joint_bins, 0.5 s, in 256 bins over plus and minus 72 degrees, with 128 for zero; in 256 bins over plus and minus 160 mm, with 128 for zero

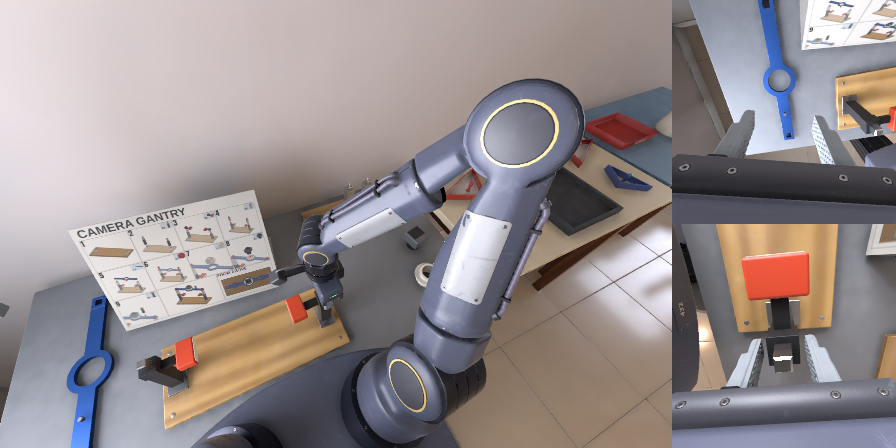R joints -2 23 25 132 -41 44 -32, 304 -115 151, 0 0 -100, 100 2 0, 44. L joints 13 16 -11 78 -16 79 -37, 435 447 317, 0 0 -100, -27 -96 0, 62. Torso joints 502. Base. Camera 42 -30 759, 57 -25 -78, -41 -91 0

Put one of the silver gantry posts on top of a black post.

142 118 130 105 144 150 93 116 141 128 121 138 133 113 125 143 128 128 128 128
